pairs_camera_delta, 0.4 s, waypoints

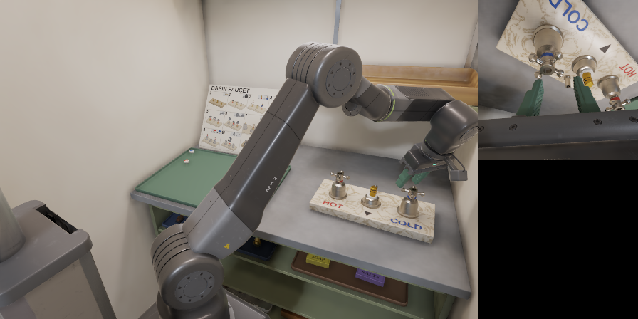R 474 61 840, -5 63 78, -97 16 -19, 42. Camera 609, -6 -88 -47

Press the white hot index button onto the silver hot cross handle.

position x=-122 y=-55 z=+52 rotation rx=-0.1 ry=-0.5 rz=-0.2
